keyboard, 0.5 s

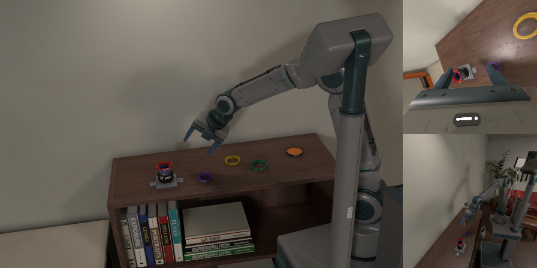R -73 744 1311, -50 80 31, 81 56 -14, 81. Base. Camera 870, -4 47 88, 100 8 0

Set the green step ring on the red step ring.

> d111 f20 w20 i17 q28 l18
